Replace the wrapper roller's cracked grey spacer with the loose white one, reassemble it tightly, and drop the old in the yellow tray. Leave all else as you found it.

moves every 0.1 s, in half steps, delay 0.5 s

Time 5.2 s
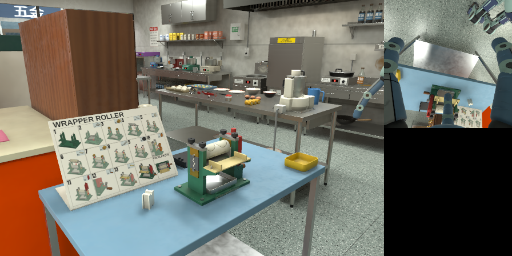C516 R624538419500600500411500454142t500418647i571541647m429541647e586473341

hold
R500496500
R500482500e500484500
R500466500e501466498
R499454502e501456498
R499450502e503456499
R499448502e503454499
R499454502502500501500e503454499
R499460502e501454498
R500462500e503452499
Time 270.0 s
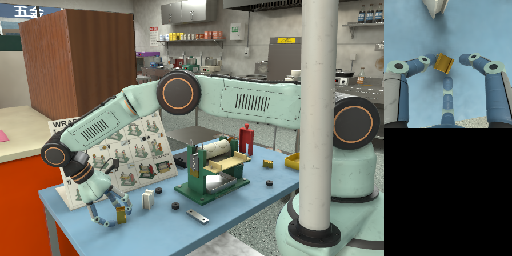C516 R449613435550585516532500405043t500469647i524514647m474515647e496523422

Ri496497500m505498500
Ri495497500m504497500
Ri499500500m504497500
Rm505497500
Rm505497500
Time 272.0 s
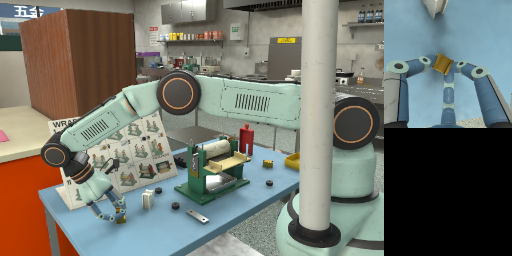C516 R449613435550585516532499405015t500470646i505506644m493506644e496522422

hold
hold
R503496497513514515500
R506492491527528531500
R509488490529536540500i487488489m510489492
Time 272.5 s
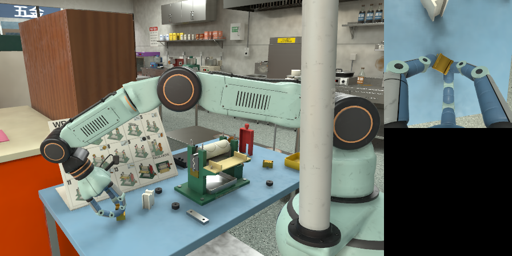C516 R449610435550585516532499405015t500470646i504506644m493505644e497521421

R507492489527538541500
R505494489525538541500
R505496489523538542500
R506498491518538544500
R506500491516538543500
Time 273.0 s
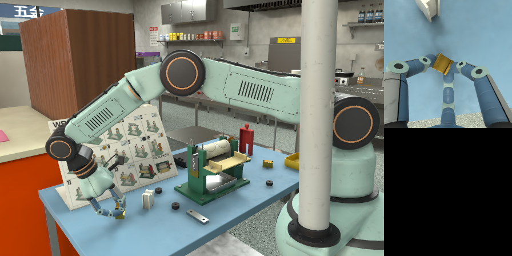C516 R450609434534591523508521403015t500470646i504506644m493505644e500507420

R506502491514538545500
R504504491513540546500i487489490m509489493
R506504493510540546500
R506506493507538549500
R506508491505536548500
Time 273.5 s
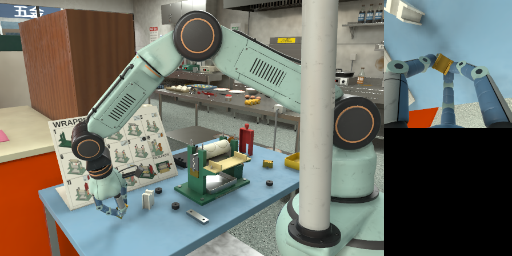C516 R451609431506594534463533413015t500470646i504506644m493505644e507491416

R504508491501534546500
R501504494501522531500
R501500496
R500500500500502502500
hold
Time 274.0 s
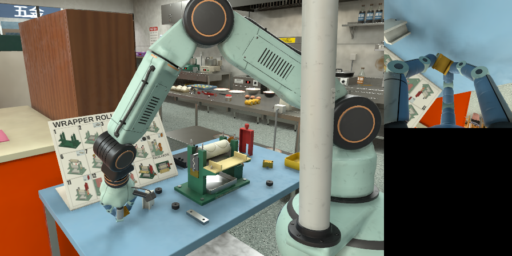C516 R451611430482589542428517433015t500470646i504506644m492505645e511484412

hold
R502506500507500504500
R502512500511500507500
R502514500509500504500t500519493m508489494
R500512500t500514495i490491493m507492496
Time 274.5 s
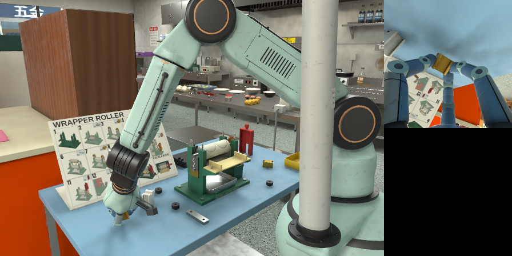C516 R451612429474586544420506441015t500470646i504506644m492505645e512484411

R500508500501500502500t500505499i497497498m502497499
Rt500499500i501500500m500501500
R500500498500500500500t500497500i503501500m498501500
R500500500t500495499i504502499m496502499
Rt500485500i526512501m480511501
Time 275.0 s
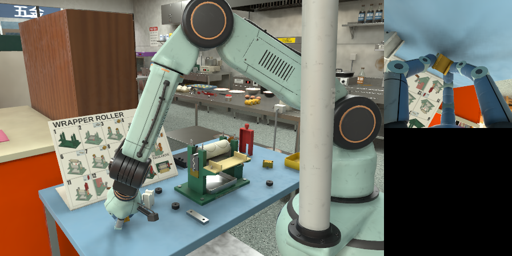C516 R451615429471582549420507441016t500470646i504507644m492505645e510487409

Rt500488500i526512502m479511501
Rt500495500i521509502
Rt500505500i509503501
Rt500508500m496502500
hold
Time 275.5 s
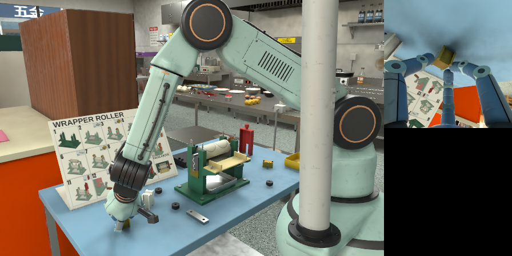C516 R451615429471582549420507441040t500459647i517513645m482511646e510487409

Ri503500500
Ri504500501
hold
R500500500i504501501
hold
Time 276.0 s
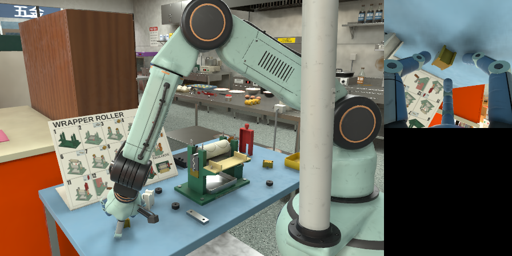C516 R451615429471582549420507441056t500462647i529518646m469518646e510487409

Ri505501501
R500496500
R500476500
R500450500500502500500t500494500i509504500m495503500
R505424505495508503500t500482500i515509499m484509500
R510408511488514505500i513508499
R520406521485520504500
R529412534483524504500i503503500m495503500
R542422547480528506500
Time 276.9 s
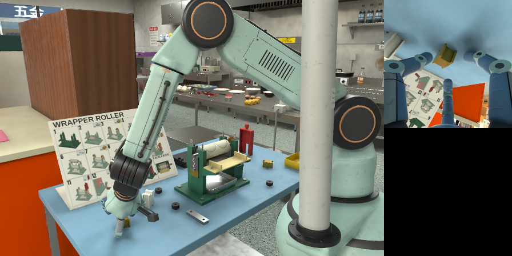C516 R451609429471582549419507441061t500462647i535519647m468518646e512483409

R552428556480532507500
R564436567478536507500
R572444577474540506500
R578450585474544504500
R582454588474546504500
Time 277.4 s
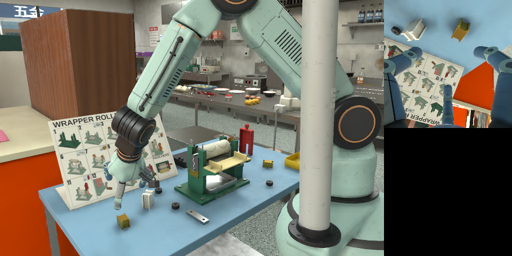C516 R457588435474587543411496455093t500446647i548527646m453527647e529465416

R580458585475548502500
R580458585475548500500
R580458585476548498500
R580458585478548499500
R580462585480546497500
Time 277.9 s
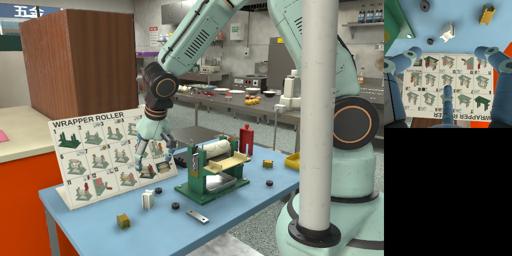C516 R478571456482594529402483496094t500445647i548528647m452527647e551453427

R579468583483544494500
R572482577485538494500
R564498569487532495500
R554518558491526494500
R543538545493522494500
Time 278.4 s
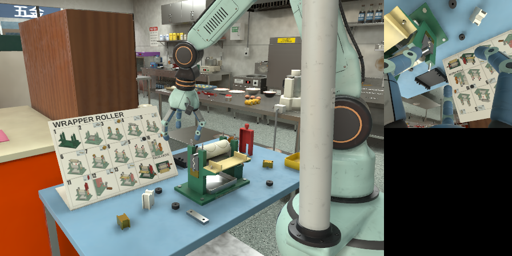C516 R498561476490598514409485538094t500445647i548528647m452527647e565449431

R530556530493520494500
R518566521495520495500
R510564511497514497500
R503550503499508498500
R502528500
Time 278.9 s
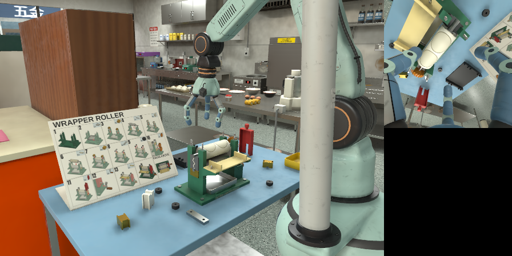C516 R515560494497600503425495566094t500445647i548528647m452527647e566451440

R500508500
hold
hold
R498516500
R496534499
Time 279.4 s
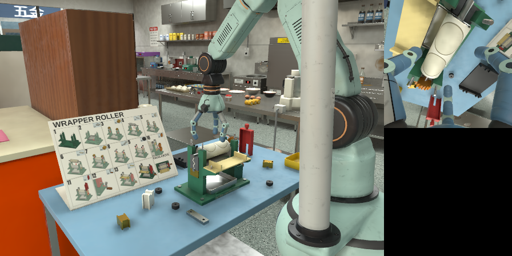C516 R519575498500600499434501575094t500445647i548528647m452527647e560455448

R496542499
R499542498
R500534498
R500524500
R500514500
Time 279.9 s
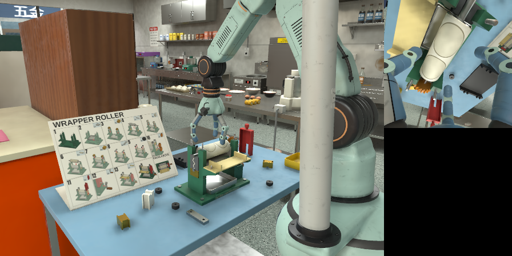C516 R519579498500600500434500575094t500445647i548528647m452527647e559457450

hold
hold
Rt500505500i496497500m504498500
hold
Rt500505500i496497500m504498500
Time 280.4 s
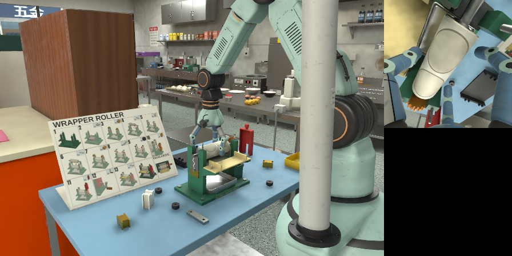C516 R518587498500600499434501575094t500445647i548528647m452527647e555460453

Rt500505500i496498500m504498500
Rt500505500i495498500m504497500
Rt500505500i495498500m504497500
Rt500501500i496498500m504497500
Rt500499500i496497500m504498500
Rt500499500i496497500m505498500
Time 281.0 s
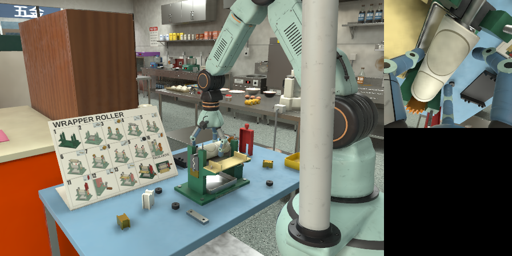C516 R518587498500600500434500575085t500451647i544525647m456525647e555460453

Ri496497500m505498500
Ri496498500m504498500
Ri496498500m504497500
Ri496498500m504497500
Ri496497500m505497500
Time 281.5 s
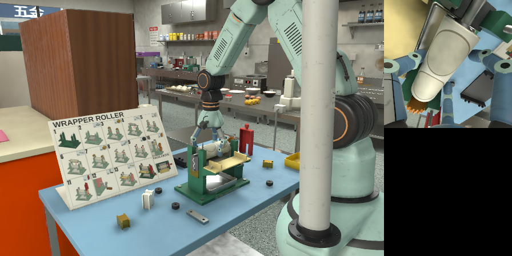C516 R518587498500600500434500575074t500453647i538522647m462522647e555460453

Ri496497500m505497500
Ri495497500m505498500
Ri495498500m505498500
Ri495498500m505497500
Ri495498500m504497500
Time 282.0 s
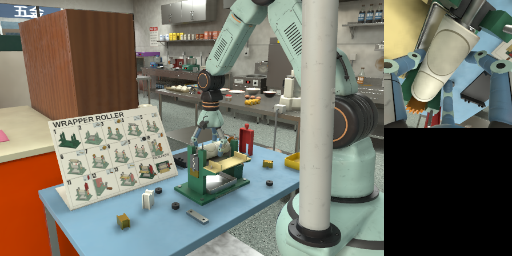C516 R518587498500600500434500575064t500453647i532518647m469518647e555460453

Ri496497500m504497500
Ri496497500m505497500
Ri496497500m505497500
Ri495498500m505497500
Ri495498500m505497500
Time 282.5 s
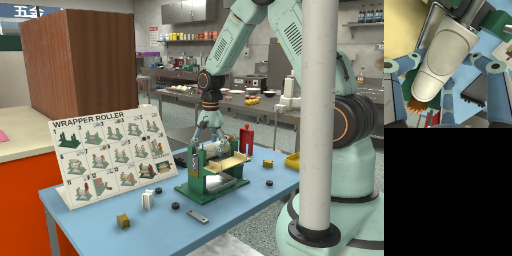C516 R518587498500600500434500575055t500453647i526515647m475515647e555460453

Ri495497500m505497500
Ri495497500m506496499
Ri495496500m506496499
Ri495496499m506496499
Ri494496499m506496499
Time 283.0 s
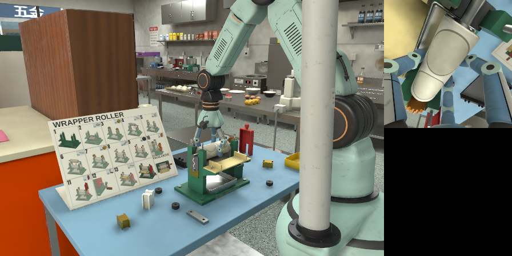C516 R518587498500600500434500575046t500453647i520512647m481511647e555460453

Ri494496499m506495499
Ri494496499m506495499
Rt500501500i494495499m506495499
Ri494495499m507494499
Rt500501500i494494499m507494498
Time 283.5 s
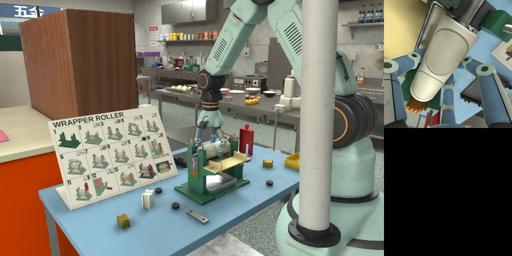C516 R518587498500600500434500575039t500452647i515509648m486509648e555460453

Ri497496498m504496498
Rt500509499i489492493m511491492
Rt500517497i481487486m519486485
Rt500522495i477484481m523484480
Rt500521496m522484482
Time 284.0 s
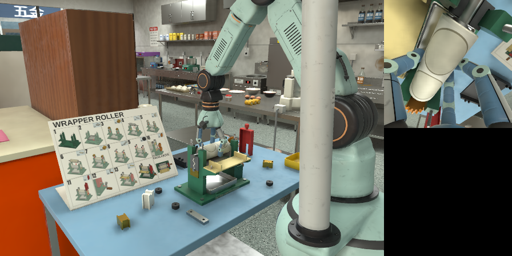C516 R518587498500600500434500575033t500451647i510508648m491507649e555460454

Rt500521496i478484483m522484482
hold
hold
R502474499
R502450499
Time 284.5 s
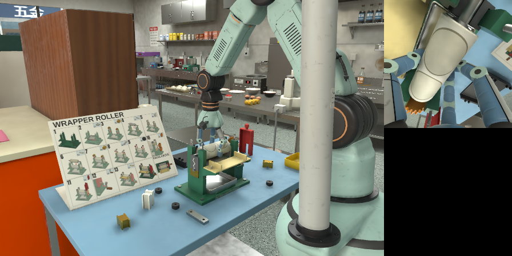C516 R518587498500600500434500575026t500453646i506506647m495506647e555460454

R500434500
R500428500500500500500
R500420502
R500416502
R499412506
R494408515
R491422529
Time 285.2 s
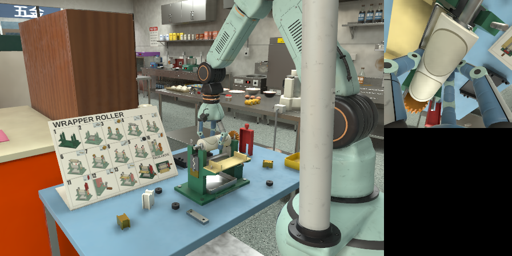C516 R518575498500600500434500575026t500453646i506506647m495506647e560455448

R487444544
R484472560
R480492573
R478514583
R474530590
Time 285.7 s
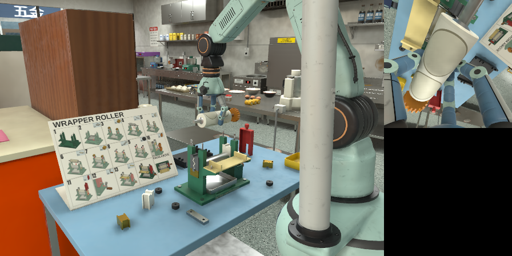C516 R518554500499600500434500575026t500453646i506506647m495506647e566451441

R473542594
R473548594
R476552591
R476558589
R476566583
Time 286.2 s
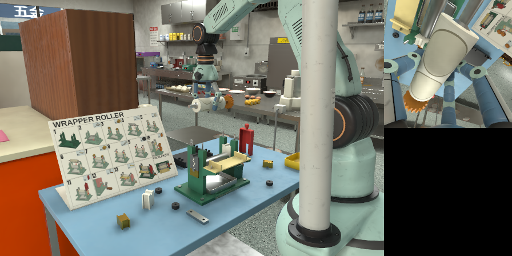C516 R512551519500600499434501575026t500453646i506506647m495506647e558459455

R478572575
R483580564
R485588552
R489596536
R492600525
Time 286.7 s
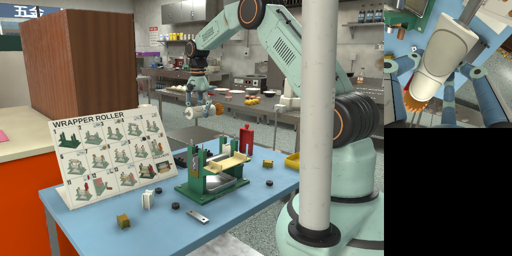C516 R506565543500600499434501575026t500453646i506506647m495506647e549480476

R497600512
R499592504
R500574500
R500554498
R500526498
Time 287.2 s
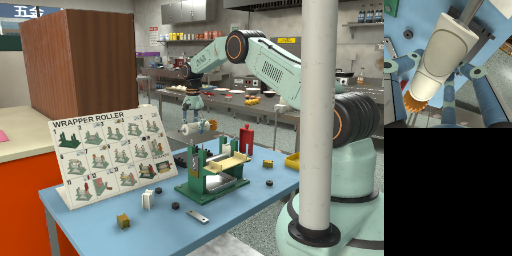C516 R501592558500600499434501575026t500453646i506506647m495506647e544503488

hold
hold
hold
hold
R500508502499498498500
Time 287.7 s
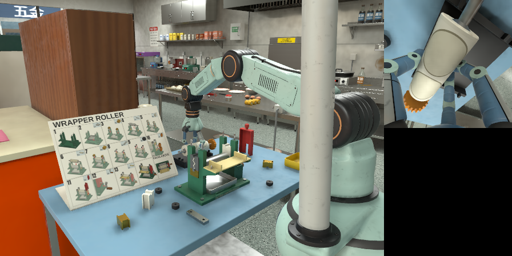C516 R501610559500600500434500575026t500453646i506506647m495506647e542513491

R500520502501496496500
R498524500
R498518500i479485483m521485483
R500512500t500514498i493493493m508492493
Rt500502500i520509501m480509501
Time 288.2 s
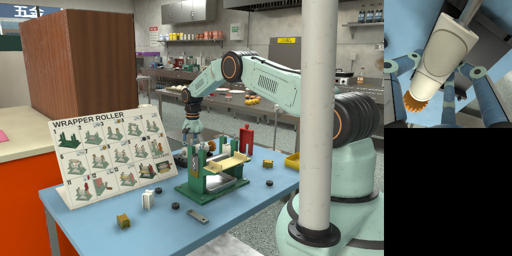C516 R501612559501600499433501574026t500453646i506506647m495506647e542514491

Rt500493500i540520500m460520500
Rt500491500i543522500m456522500
Rt500491500i531517498m468517498
Rt500497500i513507498m487507498
Ri503501500m497501500
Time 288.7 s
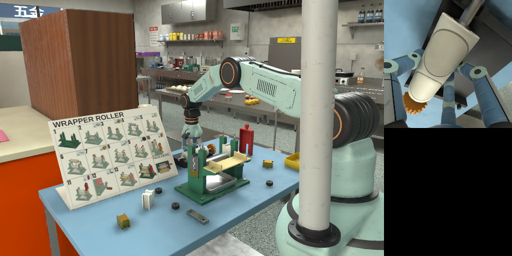C516 R501616559501600500433501574036t500453646i512510646m489509646e541517491

hold
hold
R500474500m501500500
R500446498t500507500i495497500m505498500
R500426490500492500500t500512500i490494500m510495500
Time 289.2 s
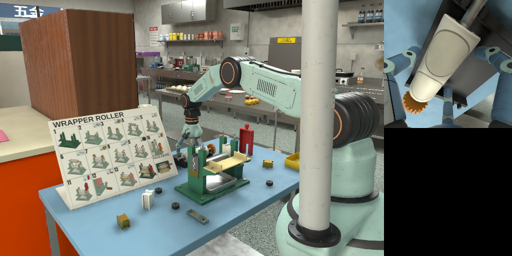C516 R501615559501600500432501574095t500445647i548528647m452528647e541517491

R501416478498480500500t500511500i490494500m510494500
R500416457498470500500t500501500i498499500m501499500
R499422434498464500500t500506499i492496499m508495499
R501430412498456500500t500504500i496498500m504498500
R502434398498450500500t500507499i491495498m509495498
R503436394498446500500t500500501i499500500m501500500
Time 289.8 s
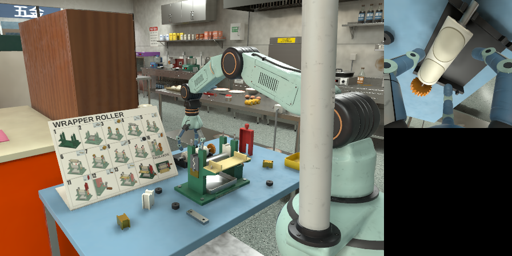C516 R501601557501600500428501569077t500455647i541523647m459524647e542506488

R503438394498442500500t500499500
R503438394498440500500m498501501
R503436392496438499500
R502436391497438497500
R501440393499440498500
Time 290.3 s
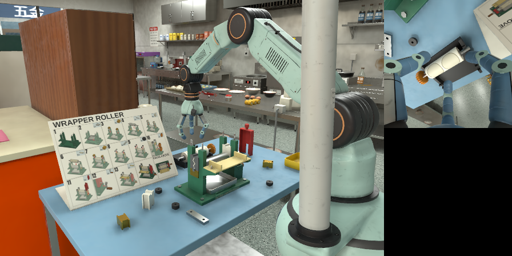C516 R502582534501600501406500533062t500460646i533519646m467519646e546478471

R503446394498444500500
R502456398496450499500
R501476410496460499500
R502498424498466500500
R500522440498472500500
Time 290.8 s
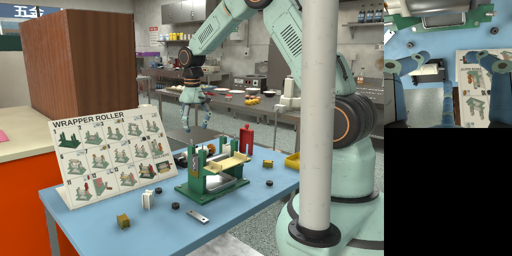C516 R502564502501600501404501472066t500459646i535521646m465520647e554459450

R501542455498476500500
R500562473498480500500
R499572485498482500500
R499566496500488500500
R500550498
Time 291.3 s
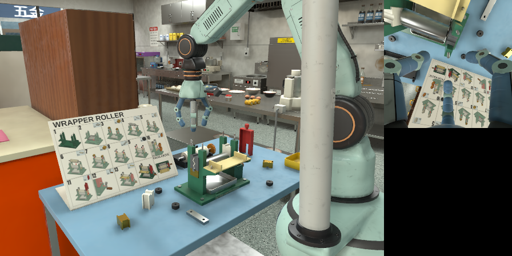C516 R503562481500600501419501442066t500459646i535521646m465520647e560452437

R500526500
hold
hold
hold
R502514500
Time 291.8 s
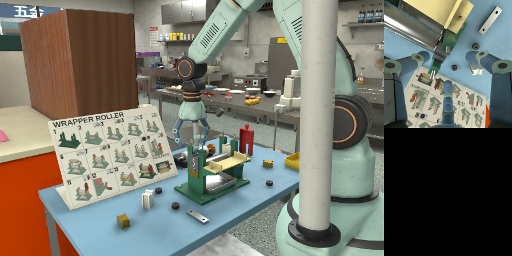C516 R503578478501600500426501433066t500459646i535521646m465520647e554455441

R502528500498500501500
R502532500
R501530502
R502526500
R500520500
R500510500
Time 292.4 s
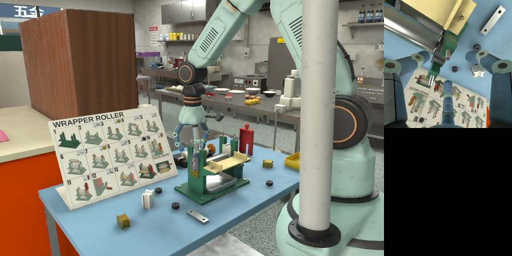C516 R503582478500600500425500433066t500459646i535521646m465520647e552457443

hold
hold
R500500500500502500500t500504500i496497500m504497500
hold
Rt500504500m504497500
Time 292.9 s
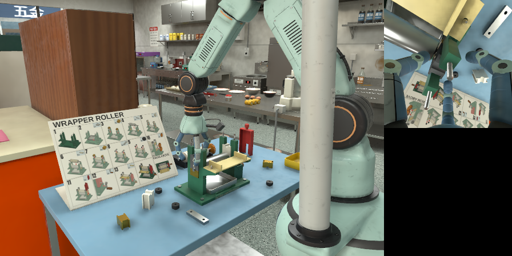C516 R503588478500600499425500433066t500459646i535521646m465520647e549459445

Rt500504500i496498500m505498500
Rt500504500i496498500m505498500
Rt500504500i496498500m505498500
Rt500504500i496498500m504497500
Rt500504500i496498500m504497500
